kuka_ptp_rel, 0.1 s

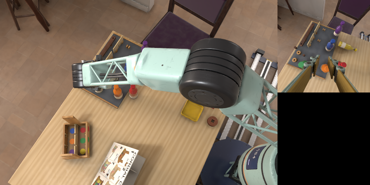R joints -11 51 82 -32 52 -73, 938 36 218, 6 -41 -91, -97 -25 5, 34. Torso joints 176. Base. Camera 585 357 1276, 17 -28 -94, -86 -51 0

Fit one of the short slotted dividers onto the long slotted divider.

PTP_REL {A1 0.89, A2 0.83, A3 -1.20, A4 -1.57, A5 0.92, A6 1.24}
GRIP(41.0)
